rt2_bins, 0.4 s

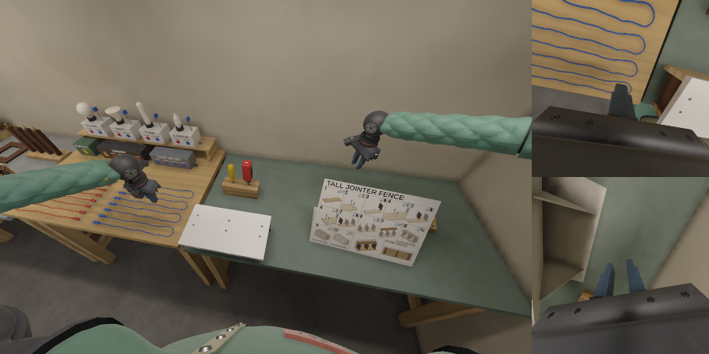R 798 -348 260, 4 0 -100, 92 39 4, 22. L 606 506 183, 9 -1 -100, -11 -99 0, 0. Base. Camera 143 7 863, 67 4 -74, 7 -100 0

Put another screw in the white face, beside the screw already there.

0 143 35 123 129 130 128 203 128 128 128 128 128 128 255 128 128 128
